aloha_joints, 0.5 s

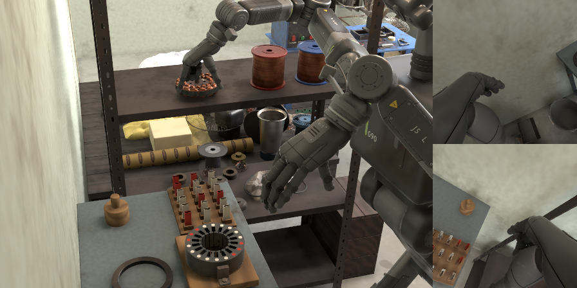R joints 31 107 -19 116 92 -64 36, 373 -452 324, -3 7 -100, 98 -21 -4, 72, tips 15 -12 123, 15 106 124, 6 44 75, -10 40 66, -21 39 60. L joints 104 55 -62 114 81 -103 54, 422 238 432, 0 0 -100, -100 0 0, 96, tips 15 12 123, 21 -106 124, 4 -106 125, -13 -107 122, -28 -104 102. Torso joints 351. Camera 806 901 964, -29 -81 -50, -94 34 0
[1.816, 0.960, -1.074, 1.981, 1.417, -1.802, 0.945, 1.00, 0.015, 0.012, 0.123, 0.021, -0.106, 0.124, 0.004, -0.106, 0.125, -0.013, -0.107, 0.122, -0.028, -0.104, 0.102, 0.549, 1.864, -0.333, 2.018, 1.608, -1.121, 0.622, 0.75, 0.015, -0.012, 0.123, 0.015, 0.106, 0.124, 0.006, 0.044, 0.075, -0.010, 0.040, 0.066, -0.021, 0.039, 0.060, 0.351]

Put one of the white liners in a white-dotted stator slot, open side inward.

[1.816, 0.960, -1.074, 1.981, 1.416, -1.803, 0.945, 1.00, 0.015, 0.012, 0.123, 0.021, -0.106, 0.124, 0.004, -0.106, 0.125, -0.013, -0.107, 0.122, -0.028, -0.104, 0.102, 0.969, 1.717, -0.799, 2.163, 1.427, -1.156, 0.753, 0.75, 0.015, -0.012, 0.123, 0.015, 0.106, 0.124, 0.006, 0.043, 0.075, -0.010, 0.040, 0.066, -0.020, 0.038, 0.060, 0.351]
